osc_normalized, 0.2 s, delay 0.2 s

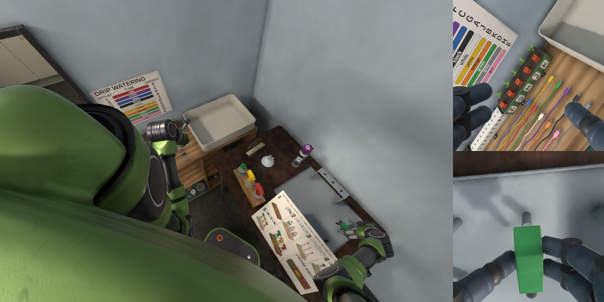R 503 -468 94, 10 18 -98, -88 48 0, 17, tips 0 -17 144, 12 18 146, -12 17 147. L 397 483 438, 46 63 -62, 15 -75 -65, 66, tips 0 42 145, 12 -41 147, -12 -41 146. Base. Camera 92 34 1069, 45 26 -86, 50 -87 0

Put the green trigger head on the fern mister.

[0.032, -0.032, 0.086, -0.155, 0.065, 0.250, 0.97, 0.000, 0.000, 0.000, 0.000, 0.000, 0.000, 0.000, 0.000, 0.000, 0.000, 0.000, 0.000, 0.000, 0.000, 0.000, -0.05, 0.000, 0.000, 0.000, 0.000, 0.000, 0.000, 0.000, 0.000, 0.000, 0.000, 0.000, 0.000]
